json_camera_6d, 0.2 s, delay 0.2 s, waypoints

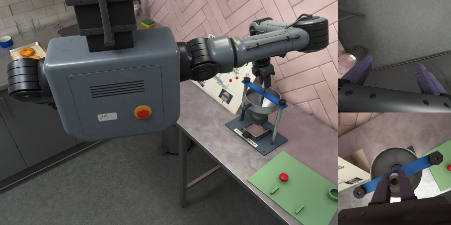R 428 -129 1420, 32 64 70, 35 61 -71, 23. L -436 -165 1618, 3 75 66, -99 13 -10, 94. Base. Camera 1159, -3 -75 -66
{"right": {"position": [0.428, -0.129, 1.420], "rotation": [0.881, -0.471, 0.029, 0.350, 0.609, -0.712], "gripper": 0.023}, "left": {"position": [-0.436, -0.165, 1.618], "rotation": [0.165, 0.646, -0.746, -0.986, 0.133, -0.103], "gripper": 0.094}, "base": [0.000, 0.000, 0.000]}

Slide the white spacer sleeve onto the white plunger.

{"right": {"position": [0.428, -0.114, 1.433], "rotation": [0.884, -0.468, 0.015, 0.336, 0.612, -0.715], "gripper": 0.000}, "left": {"position": [-0.437, -0.164, 1.618], "rotation": [0.165, 0.646, -0.746, -0.986, 0.133, -0.103], "gripper": 0.094}, "base": [0.000, 0.000, 0.000]}
